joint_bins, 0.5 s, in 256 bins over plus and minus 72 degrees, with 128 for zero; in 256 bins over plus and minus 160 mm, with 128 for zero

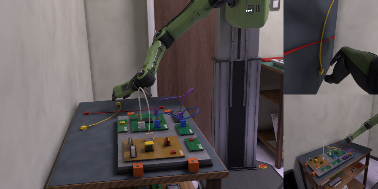R joints -18 53 67 -85 51, 130 -690 826, -81 -23 -54, 30 -95 -4, 23, tips 16 20 125, 15 73 126, 7 44 74, -10 40 66. Torso joints 767. Base. Camera 1671 -613 1271, -96 3 -27, 4 100 -5

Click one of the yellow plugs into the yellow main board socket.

123 128 129 133 140 60 128 128 128 128 128 128 128 128 128 128 128 128 128 128 128 128
